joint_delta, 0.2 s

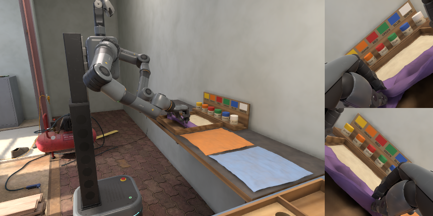R joints -33 63 -14 111 -43 -11 95, 440 -358 853, 38 1 -92, 92 13 38, 0, tips 17 40 124, 24 53 124, 6 50 126, -14 43 56. L joints 81 -1 -118 91 20 -87 137, 442 -184 852, 38 -2 -92, -92 5 -39, 0, tips 16 -37 124, 24 -53 126, 6 -51 125, -14 -43 56. Torso joints 711. Base. Camera -104 -1340 1218, 37 90 -25, 92 -39 -1

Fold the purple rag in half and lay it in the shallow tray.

R477449525492464528488500t503522491i499490496m500489494r500499500 L474495501495479483495500t503477491i499514495m500509495r500501500 B500500500
